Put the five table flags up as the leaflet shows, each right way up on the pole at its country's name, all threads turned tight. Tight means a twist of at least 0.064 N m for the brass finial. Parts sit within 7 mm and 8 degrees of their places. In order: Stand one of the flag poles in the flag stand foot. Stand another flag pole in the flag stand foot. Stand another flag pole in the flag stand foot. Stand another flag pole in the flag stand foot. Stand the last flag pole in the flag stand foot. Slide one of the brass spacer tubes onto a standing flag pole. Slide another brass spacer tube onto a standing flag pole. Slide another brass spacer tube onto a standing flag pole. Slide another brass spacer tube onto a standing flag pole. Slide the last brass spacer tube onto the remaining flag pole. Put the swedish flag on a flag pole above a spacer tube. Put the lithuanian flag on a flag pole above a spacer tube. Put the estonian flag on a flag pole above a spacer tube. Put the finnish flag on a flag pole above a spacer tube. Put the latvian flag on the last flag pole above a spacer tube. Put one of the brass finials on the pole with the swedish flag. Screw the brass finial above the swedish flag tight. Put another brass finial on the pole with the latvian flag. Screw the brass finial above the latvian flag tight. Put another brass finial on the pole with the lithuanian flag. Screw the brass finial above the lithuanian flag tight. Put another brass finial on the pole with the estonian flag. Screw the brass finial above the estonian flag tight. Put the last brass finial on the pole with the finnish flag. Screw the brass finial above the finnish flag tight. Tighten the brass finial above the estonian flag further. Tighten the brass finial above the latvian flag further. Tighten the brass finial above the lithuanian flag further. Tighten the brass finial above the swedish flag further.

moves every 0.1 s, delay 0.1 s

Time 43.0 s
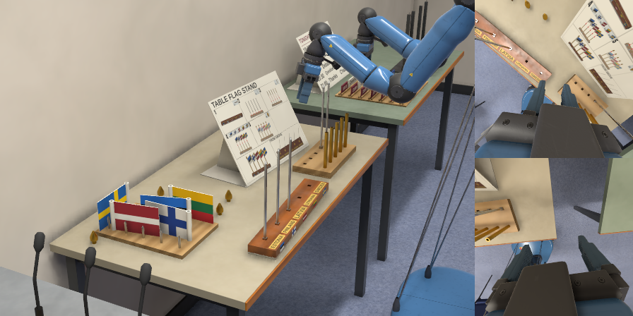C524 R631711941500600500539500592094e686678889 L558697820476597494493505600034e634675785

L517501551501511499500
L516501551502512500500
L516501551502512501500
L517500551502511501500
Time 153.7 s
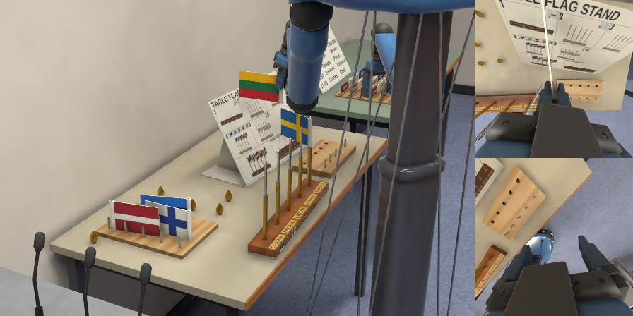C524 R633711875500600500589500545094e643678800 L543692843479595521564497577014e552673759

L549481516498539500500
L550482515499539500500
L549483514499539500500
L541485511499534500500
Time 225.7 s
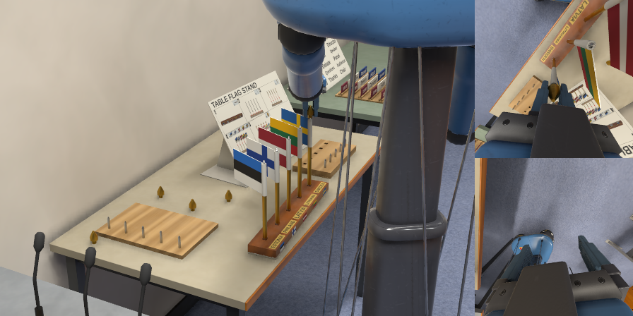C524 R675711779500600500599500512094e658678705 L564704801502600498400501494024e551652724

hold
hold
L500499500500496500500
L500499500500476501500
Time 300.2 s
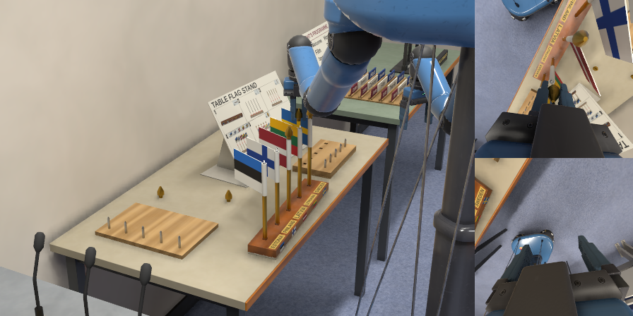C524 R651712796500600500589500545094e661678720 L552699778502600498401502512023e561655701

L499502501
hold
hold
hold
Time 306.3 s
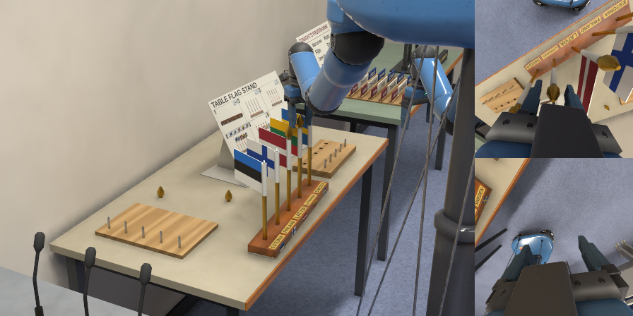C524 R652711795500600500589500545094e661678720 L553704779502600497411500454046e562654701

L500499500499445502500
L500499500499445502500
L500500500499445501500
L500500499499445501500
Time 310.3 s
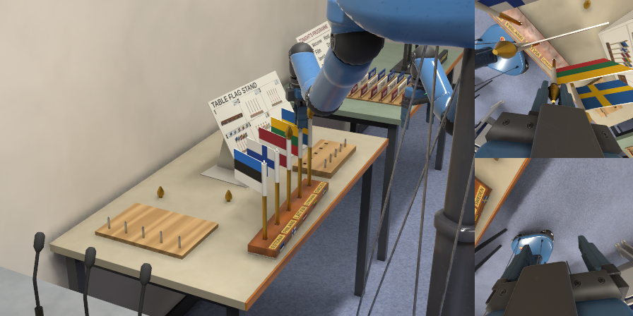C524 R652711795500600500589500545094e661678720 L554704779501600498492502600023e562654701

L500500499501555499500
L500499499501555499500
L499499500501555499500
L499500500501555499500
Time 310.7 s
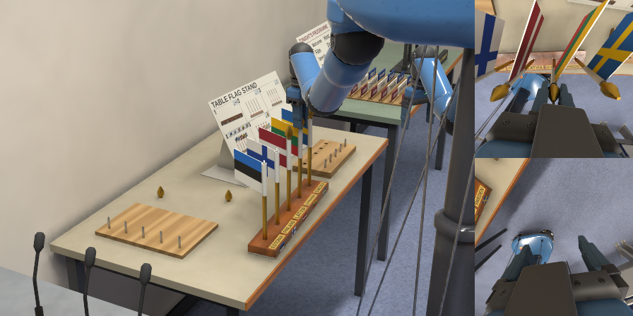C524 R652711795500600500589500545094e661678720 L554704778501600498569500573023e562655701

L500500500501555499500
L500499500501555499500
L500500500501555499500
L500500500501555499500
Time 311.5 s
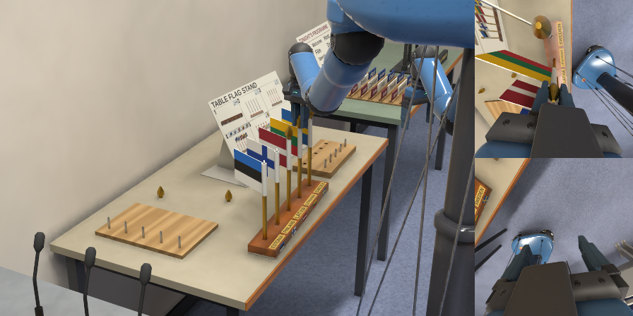C524 R652711795500600500589500545094e661678720 L553705779502600498565497424023e561654701

L500499499501555499500
L500500500501555499500
L500500500501555499500
L500499500501555499500
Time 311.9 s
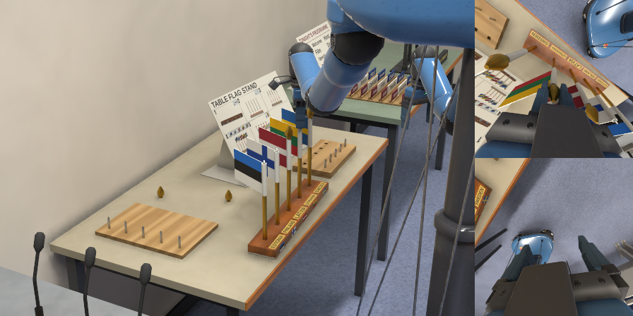C524 R652711795500600500589500545094e661678720 L553705779502600498487498401023e562654701

L500499500501555499500
L500500500501555499500
L500500499501551499500
L500500499501532499500
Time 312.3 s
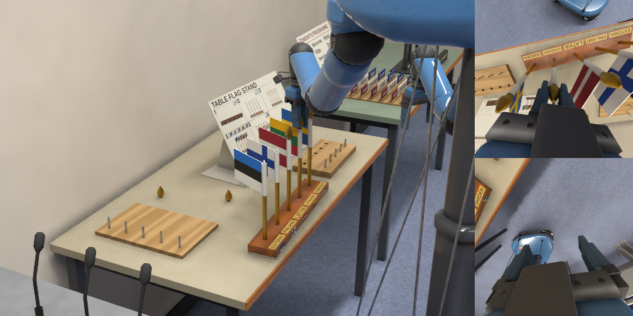C524 R652711795500600500589500545094e661678720 L553705779501600497418500443023e562654701

hold
hold
L500499500500500500500
L500499500500500500523
hold
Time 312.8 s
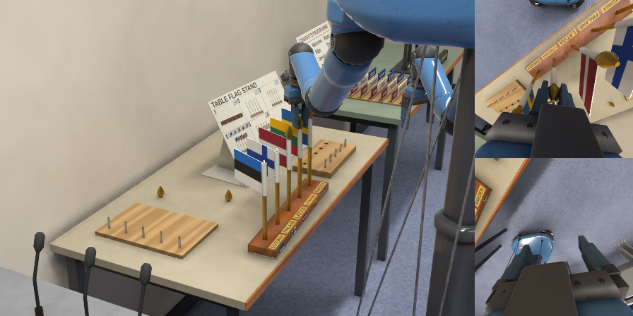C524 R652711795500600500589500545094e661678720 L553705778501600498405501468023e562654701

hold
hold
L500500500
hold
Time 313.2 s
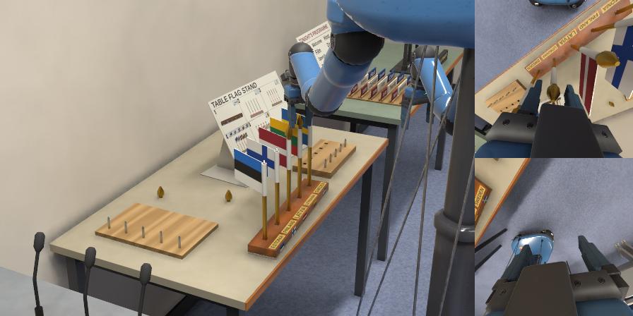C524 R652711795500600500589500545094e661678720 L553704779501600498405501468046e562654701

L500500500500496500500
L500500500500477500500
L500500500499456501500
L500500500499447501500
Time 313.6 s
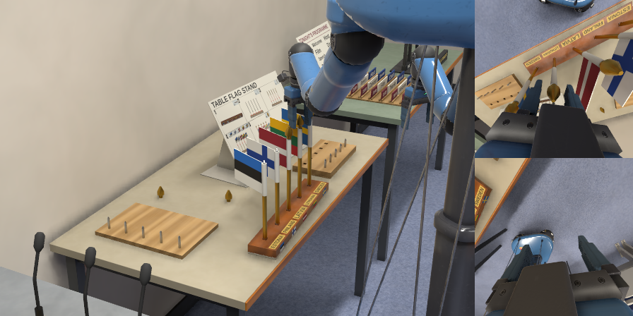C524 R652711795500600500589500545094e661678720 L553705779502600498416500446046e562654701

L500499500499445501500
L500500499499445501500
L500500499499445502500
L500500499499446502500
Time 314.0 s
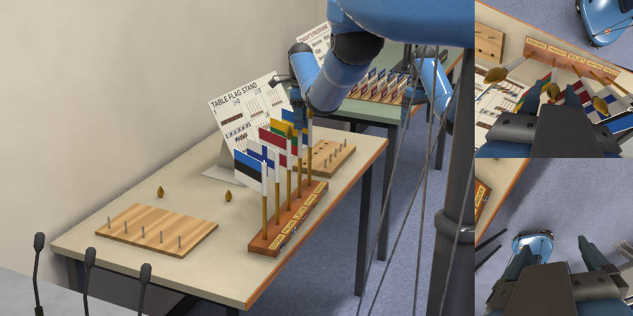C524 R652711795500600500589500545094e661678720 L553705779502600498483498401046e561654701

L500499500499445501500
L500499500499445501500
L500500500499445501500
L500500500499445501500
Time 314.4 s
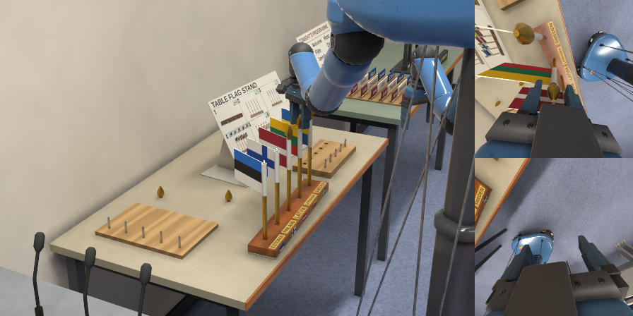C524 R652711795500600500589500545094e661678720 L553705779501600498562497421046e562654701

L500500500499445501500
L500499499499445501500
L500500499499445501500
L500500500499445502500
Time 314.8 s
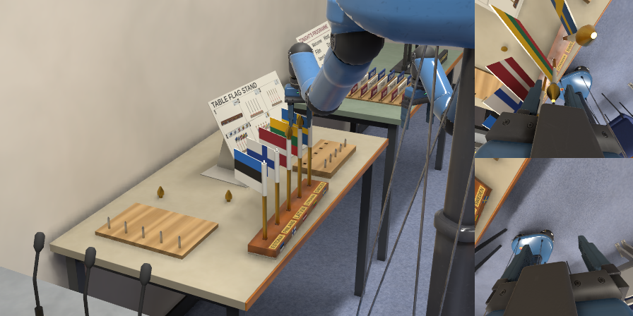C524 R652711795500600500589500545094e661678720 L553705779502600498600498493046e561654701

L500500500499445502500
L500499500499445501500
L500500499500445501500
L500500499500445501500
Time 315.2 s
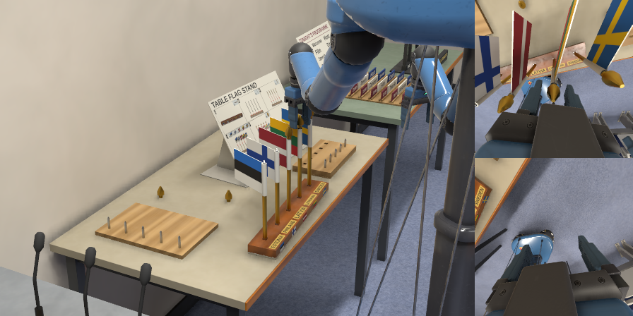C524 R652711795500600500589500545094e661678720 L553705779502600498572501570046e562654701

L500500499499445501500
L500499500499446501500
L500499500499446501500
L500499500499445501500
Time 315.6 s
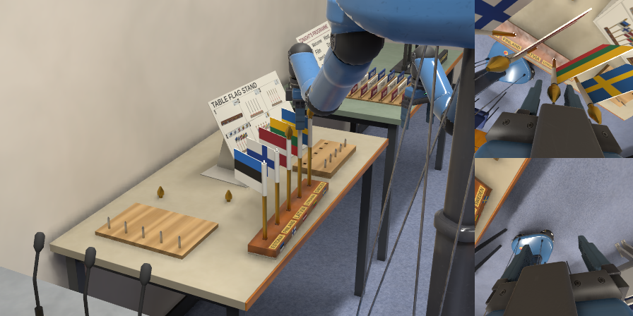C524 R652711795500600500589500545094e661678720 L553705779502600498497502600046e561654701

L500499500499445502500
L500500500499445502500
L501500500499445501500
L500500500500445501500
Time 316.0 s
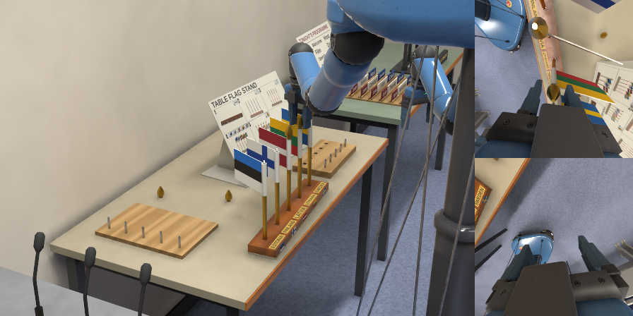C524 R652711795500600500589500545094e661678720 L553705779501600497423503564046e562654701

L500500499500449501460
L500500499499468501460
L500499500499489501460
hold
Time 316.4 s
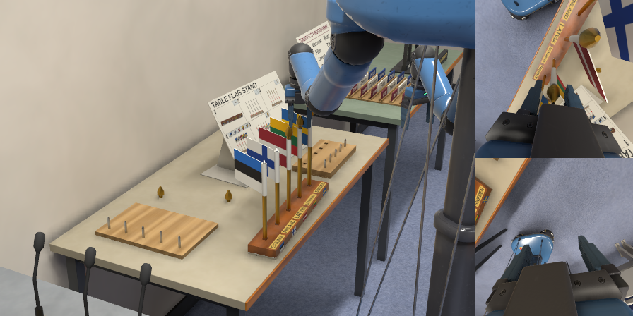C524 R652711795500600500589500545094e661678720 L553705779501600497401502510043e562654701

L500500500500500500465
hold
L500500499501504499500
L500500499501524499500
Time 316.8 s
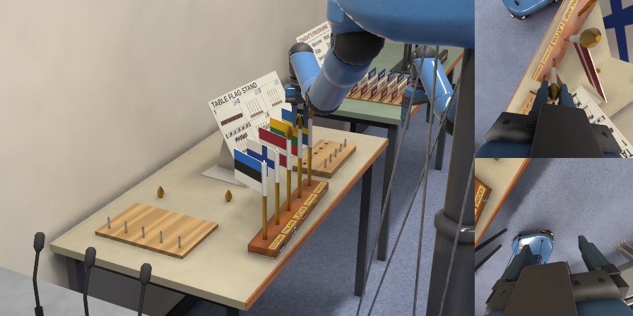C524 R652711795500600500589500545094e661678720 L553705779501600497401502510023e562654701

L500500500501544499500
L500500500501553499500
L500500500501554499500
L500500500500555499500
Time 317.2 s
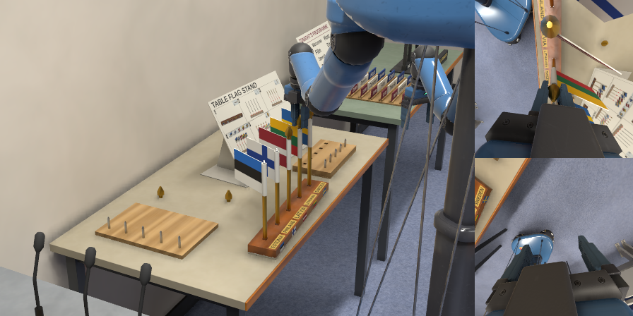C524 R652711795500600500589500545094e661678720 L553705779502600498427502569023e562654701

L500500500500555499500
L500500500501555499500
L500500499501555499500
L500500499501555499500
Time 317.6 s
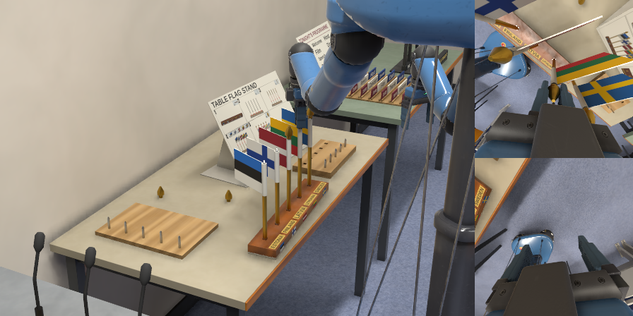C524 R652711795500600500589500545094e661678720 L553705779502600498502502600023e562654701

L500500500501555499500
L500500500501555499500
L500500500501555499500
L499500500501555499500
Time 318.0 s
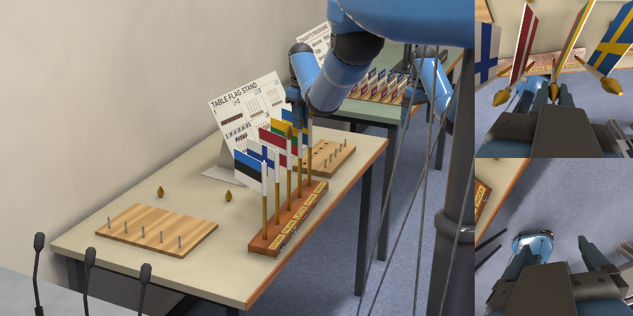C524 R652711795500600500589500545094e661678720 L553705779502600498576500565023e562654701

L499500500501555499500
L500500500501555499500
L500500500501555499500
L500500500501555499500
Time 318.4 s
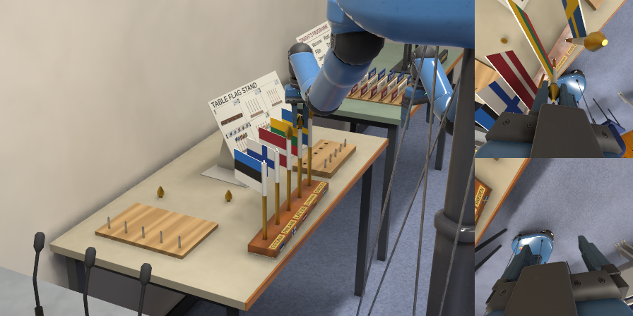C524 R652711795500600500589500545094e661678720 L553705779502600498599498487023e561654701

L500500500501555499500
L500500500501555499500
L500500500501555499500
L500500500501555499500
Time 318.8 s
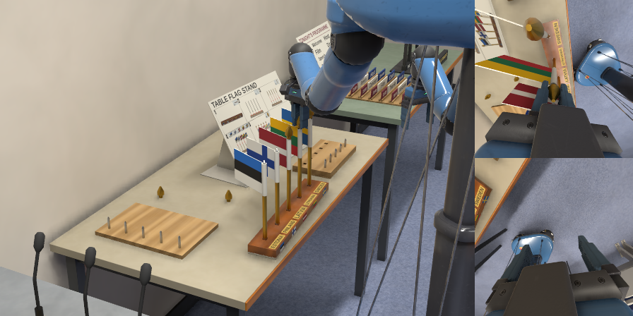C524 R652711795500600500589500545094e661678720 L553705779502600497557497418023e561654701

L500500500501555499500
L500500500501555499500
L500500500501555499500
L500500499501555498500
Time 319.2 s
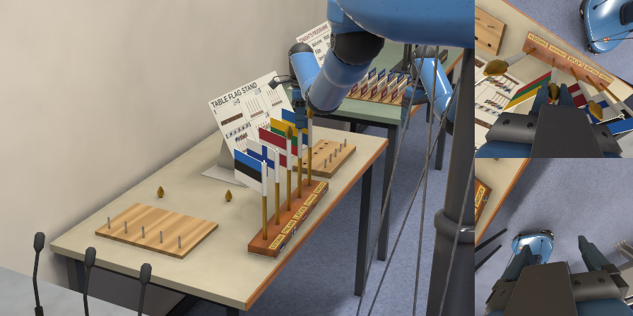C524 R652711795500600500589500545094e661678720 L553705779501600497477498403023e562654701

L500500499501555498500
L500500500501555499500
L500500500501551499500
L500500500501532499500
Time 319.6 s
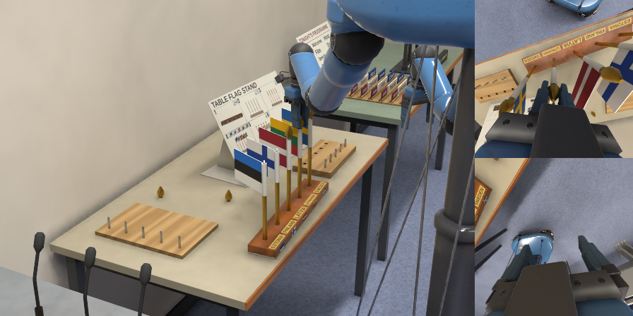C524 R652711795500600500589500545094e661678720 L553705779501600497413500451023e562654701

hold
hold
L500500500500500500500
hold
L500500500500500500523
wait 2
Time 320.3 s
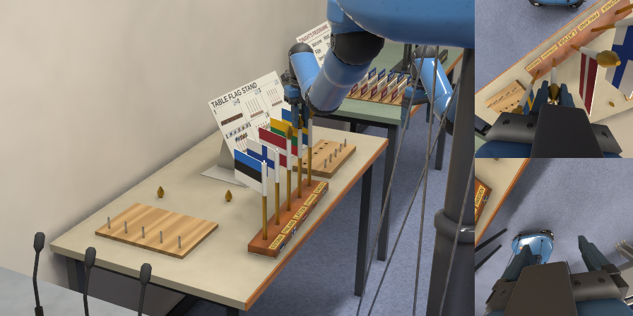C524 R652711795500600500589500545094e661678720 L553705779501600497405500468023e562654701

hold
hold
hold
L500497499
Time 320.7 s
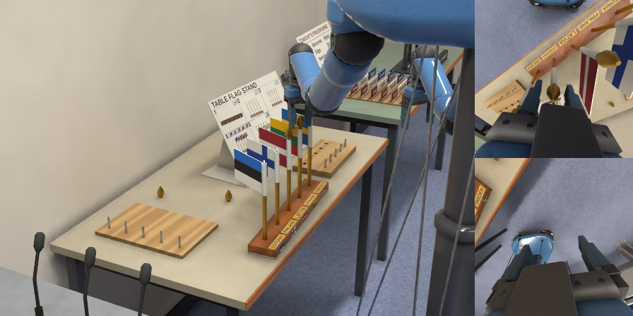C524 R652711795500600500589500545094e661678720 L553705779501600497405501468046e562654701

L500487499
L500477500
L500470500
L499469499500499500500
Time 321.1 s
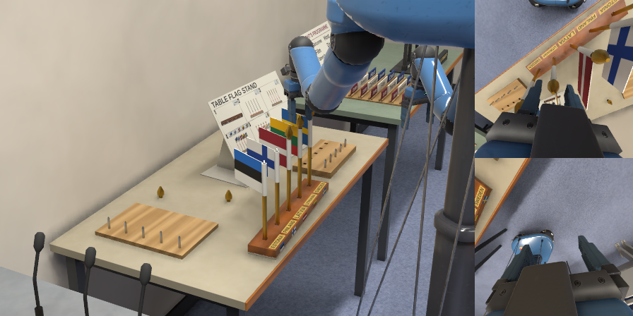C524 R652711795500600500589500545094e661678720 L553698779501600498405501468046e562653702

L488476499502490500500
L475487497504480500500
L462500491502470500500
L453509485500462499500
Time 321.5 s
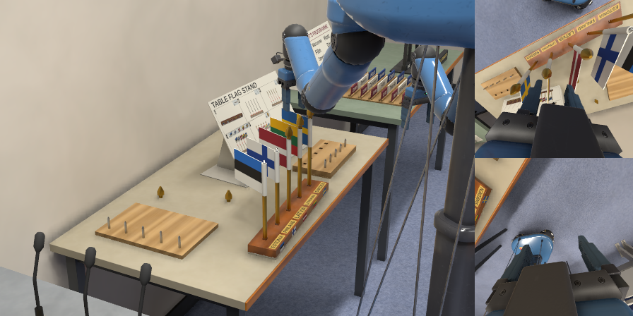C524 R652711795500600500589500545094e661678720 L546690778501600502414502449046e559653701

L451515481500460499500
L452516480500460500500
L453516480500460500500
L453516480500459500500
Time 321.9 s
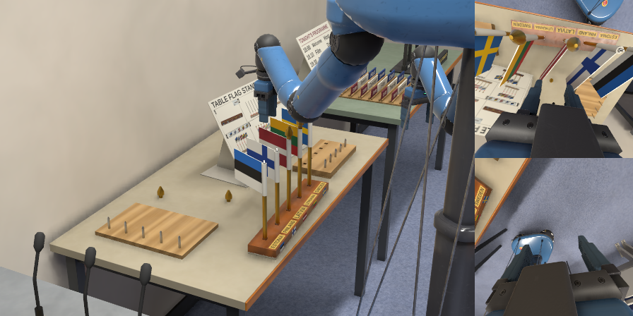C524 R652711795500600500589500545094e661678720 L524696769501600502459503409046e549657696

L453518480502459501500
L453518481503459501500
L454519480504459500500
L455520479506459500500
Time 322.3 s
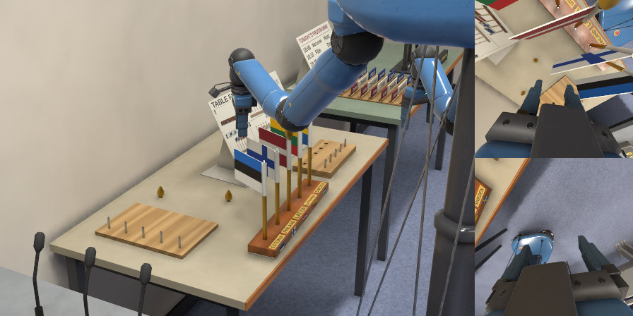C524 R652711795500600500589500545094e661678720 L506703762499600505513505401046e541661689

L457522477506459500500
L459523474505459499500
L462524471505459499500
L465525469505460499500
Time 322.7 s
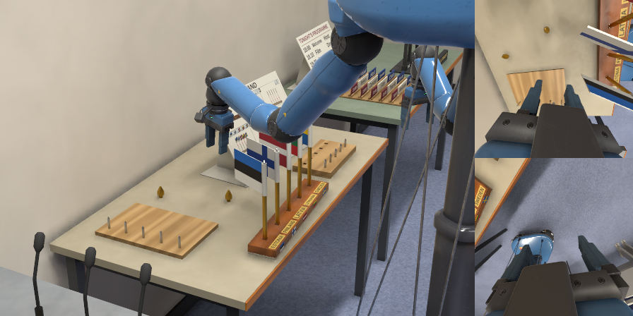C524 R652711795500600500589500545094e661678720 L485714750495599512574512434046e535665680

L466526468506460498500
L466526467506460498500
L467526466507460499500
L468526466508460500500
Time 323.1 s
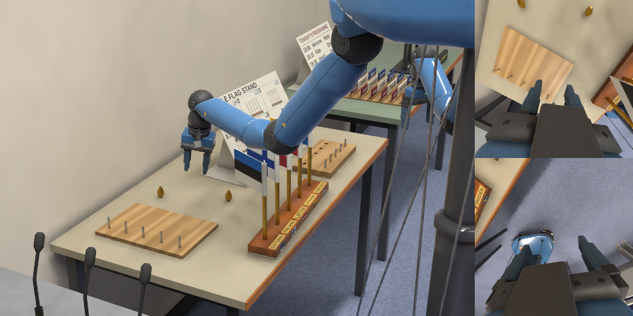C524 R652711795500600500589500545094e661678720 L470726735489598516599513491046e532670670

L468525466510461500500
L467524465511461501500
L467524464512461501500
L468523465513462502500
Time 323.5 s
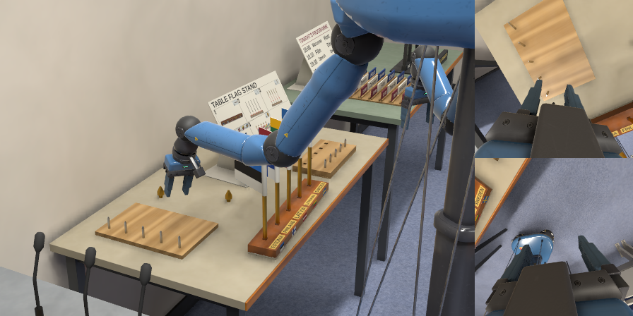C524 R652711795500600500589500545094e661678720 L455737720477595521586510550046e532674661

L474519470512468502500
L480513478510476502500
L490507488505487501500
L497502496502496501500
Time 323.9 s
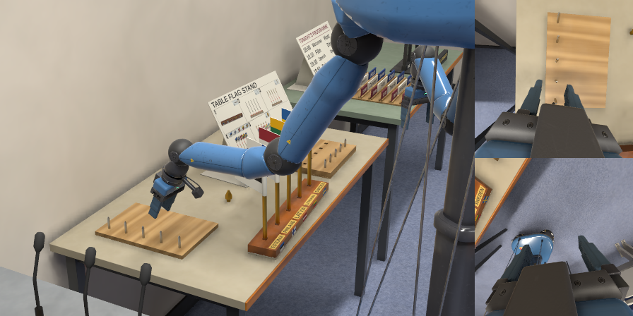C524 R652711795500600500589500545094e661678720 L445745708466591524556500583046e532676654

hold
hold
hold
hold
L500500501
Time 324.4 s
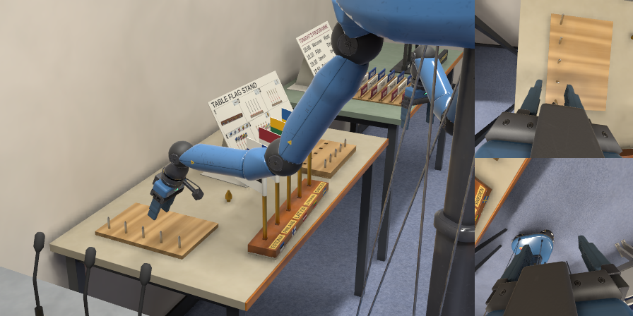C524 R652711795500600500589500545094e661678720 L444745708465590524555500583046e533677653

hold
hold
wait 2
B503499500
B506498500
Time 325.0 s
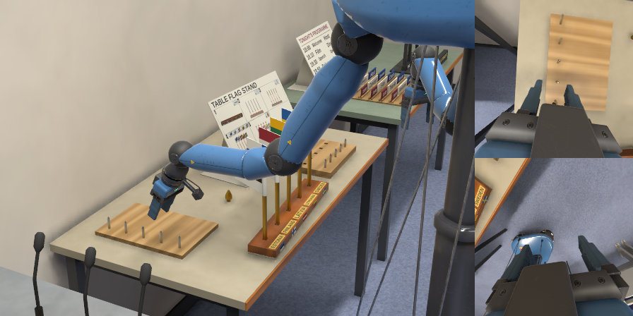C524 R652711795500600500589500545094e661678720 L444745708465590524555500583046e532676653

L499500501 B509498500
B512497500
B515496500
B518495500
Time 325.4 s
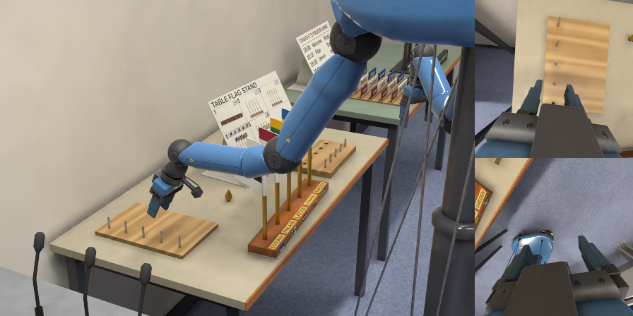C524 R651711799500600500589500545094e660678723 L443745712465590524555500583046e531676657

B521494500
B523494500
B525493500
B527493500
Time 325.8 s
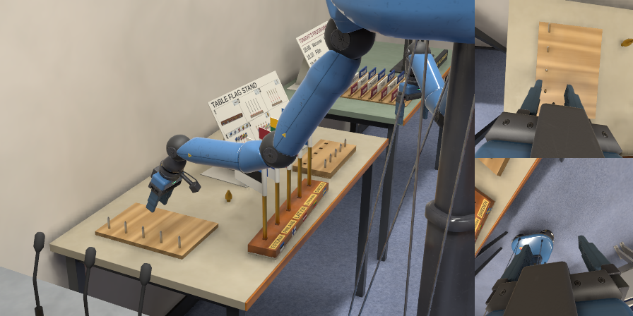C524 R649711808500600500589500545094e658678733 L442745721465590524555500583046e530676666

B529492500
B531492500
B532491500
B533491500
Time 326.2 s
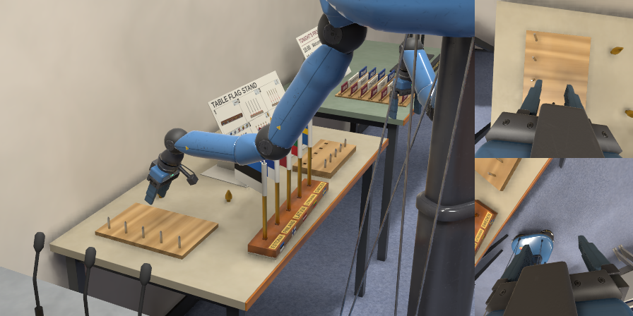C524 R646711821500600500589500545094e656678745 L439745734465590524555500583046e527676679

B534491500
B536490500
B536490500
B536490500
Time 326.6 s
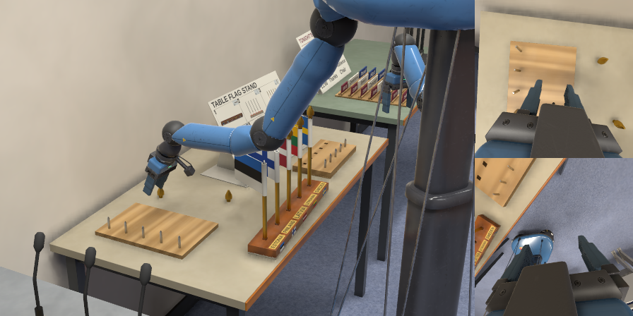C524 R643711836500600500589500545094e653678761 L436745749465590524555500583046e524676695

B536490500
B536490500
B535491500
B534491499
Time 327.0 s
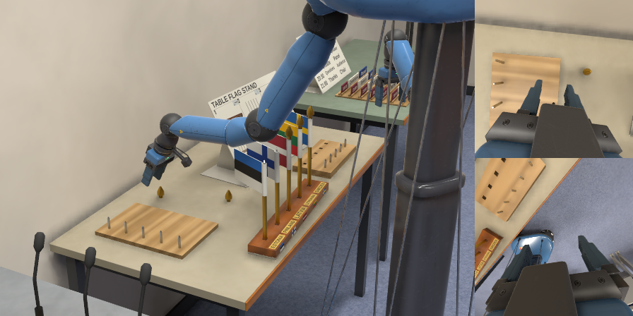C524 R640711853500600500589500545094e649678777 L432745766465590524555500583046e520676711

B533491499
B532491500
B530492501
B528492500
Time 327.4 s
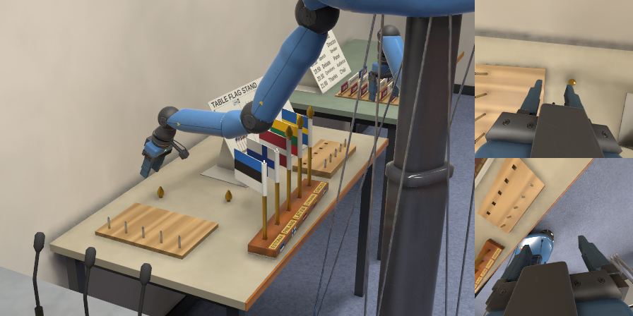C524 R637711868500600500589500545094e646678792 L429745781465590524555500583046e517676726

B526493500
B524494500
B522494500
B520495500
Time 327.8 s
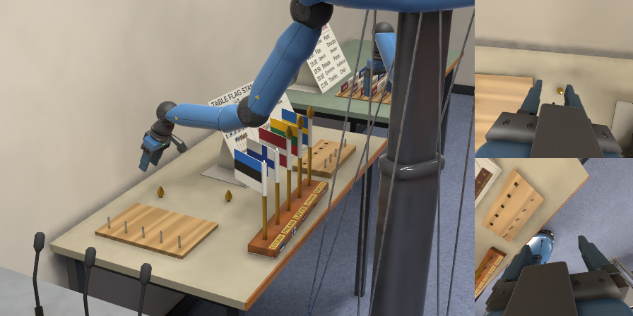C524 R635711880500600500589500545094e644678804 L427745793465590524555500583046e515676738

B517495500
B514496500
B511497500
B508498500
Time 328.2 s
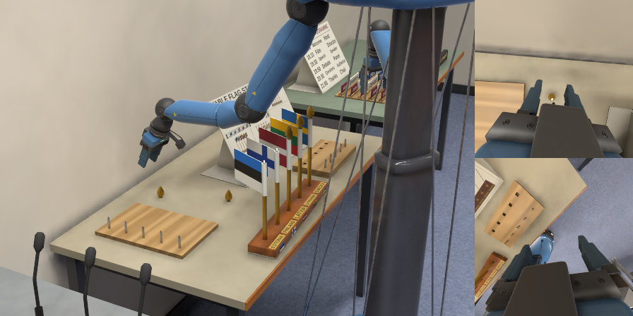C524 R633711888500600500589500545094e642678812 L425745801465590524555500583046e513676746

B504499500
hold
hold
hold
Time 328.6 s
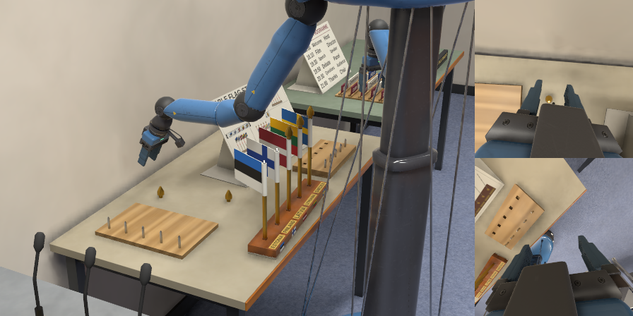C524 R632711890500600500589500545094e642678814 L425745803465590524555500583046e513676748

hold
hold
hold
L505509497
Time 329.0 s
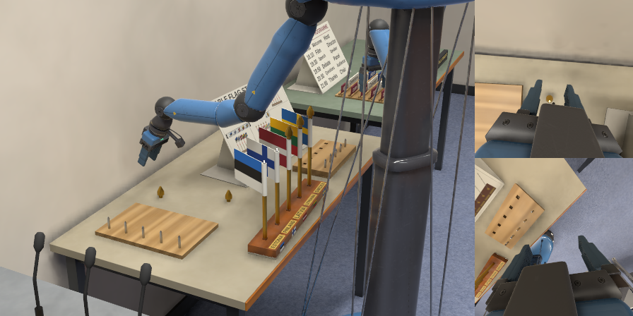C524 R633711889500600500589500545094e642678814 L425745803465590524555500583046e513676748

L511519493
L516527490
L518530488
L516526490500499500500
